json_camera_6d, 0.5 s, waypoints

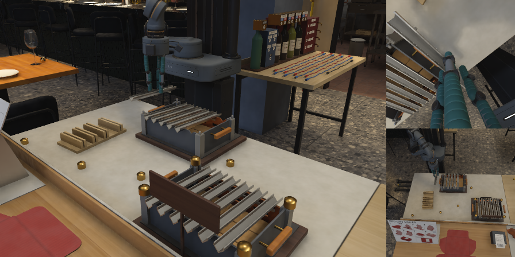R -146 -161 1296, -3 92 40, -74 -29 61, 36. Base. Camera 544, 0 -91 -41
{"arm": {"position": [-0.146, -0.161, 1.296], "rotation": [-0.674, 0.277, -0.685, -0.738, -0.288, 0.610], "gripper": 0.036}, "base": [0.000, 0.000, 0.000]}

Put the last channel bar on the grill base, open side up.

{"arm": {"position": [-0.008, -0.117, 1.163], "rotation": [-0.664, 0.268, -0.698, -0.747, -0.275, 0.605], "gripper": 0.028}, "base": [0.000, 0.000, 0.000]}
